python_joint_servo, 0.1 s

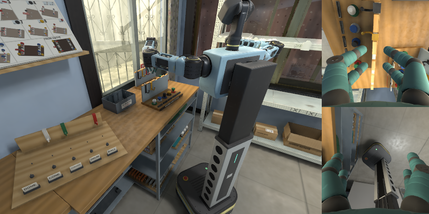R joints 122 84 -110 132 -80 96 1, 347 -301 271, 0 0 -100, -68 -73 0, 112, tips 19 -66 131, 19 66 131, -19 66 131, -19 -66 131. L joints 91 33 -82 62 -93 98 59, 596 235 263, 1 0 -100, 87 49 1, 29, tips 18 22 131, 19 -23 132, -19 -23 131, -19 23 131. Torso joints 824. Base. Camera -560 726 676, 77 -38 -52, -44 -90 0
right.servo_j([2.123, 1.470, -1.919, 2.306, -1.395, 1.682, 0.019])
right.gripper.move(0.112)
right.move_thumb(0.019, -0.066, 0.131)
right.move_index(0.019, 0.066, 0.131)
right.move_middle(-0.019, 0.066, 0.131)
right.move_ring(-0.019, -0.066, 0.131)
left.servo_j([1.597, 0.568, -1.436, 1.090, -1.629, 1.707, 1.031])
left.gripper.move(0.029)
left.move_thumb(0.018, 0.022, 0.131)
left.move_index(0.019, -0.023, 0.132)
left.move_middle(-0.019, -0.023, 0.131)
left.move_ring(-0.019, 0.023, 0.131)
torso.move(0.824)
base.move(0.000, 0.000, 0.000)

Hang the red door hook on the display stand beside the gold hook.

left.servo_j([1.610, 0.560, -1.433, 1.077, -1.625, 1.723, 1.026])
left.move_thumb(0.018, 0.021, 0.131)
left.move_index(0.019, -0.023, 0.131)
left.move_middle(-0.019, -0.024, 0.131)
